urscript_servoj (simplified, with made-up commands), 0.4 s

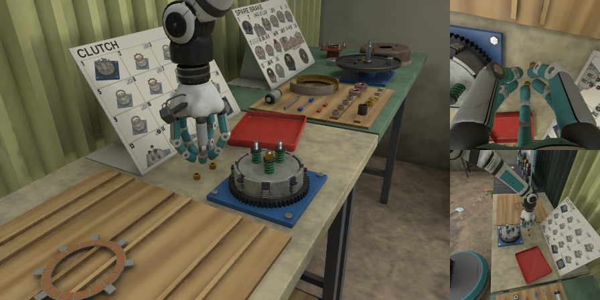R joints 0 57 76 0 47 49, 706 4 66, 0 0 -100, 65 -76 0, 21, tips 0 -19 146, 18 -6 146, 12 15 146, -10 15 146, -18 -7 146. Torso joints 733. Camera 331 532 398, 46 -76 -45, -87 -49 -6
servoj([-0.0033, 0.9877, 1.3186, 0.0038, 0.8288, 0.8620])
rq_move(221)
set_thumb([0.000, -0.019, 0.146])
set_index([0.018, -0.006, 0.146])
set_middle([0.012, 0.015, 0.146])
set_ring([-0.010, 0.015, 0.146])
set_little([-0.018, -0.007, 0.146])
set_torso([0.733])

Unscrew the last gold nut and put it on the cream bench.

servoj([-0.0021, 0.7192, 1.6656, 0.0053, 0.7532, 1.7092])
rq_move(220)
set_thumb([0.000, -0.018, 0.146])
set_middle([0.011, 0.015, 0.146])
set_ring([-0.011, 0.015, 0.146])
set_little([-0.018, -0.006, 0.146])
